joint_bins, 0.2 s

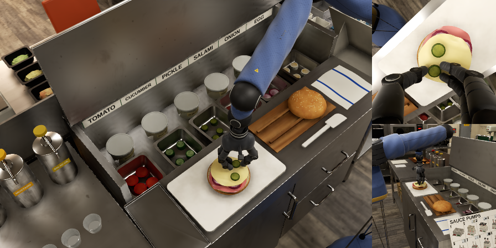R joints 101 2 -112 97 -67 7 154, 677 176 183, 1 0 -100, 86 51 1, 27, tips 0 -26 176, 15 23 178, -15 25 179. Torso joints 788. Base. Camera 342 898 1369, 39 -51 -77, -84 -53 -7

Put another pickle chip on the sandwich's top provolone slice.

128 128 128 128 128 128 128 54 128 126 128 128 130 128 128 130 128 128 128 128 128
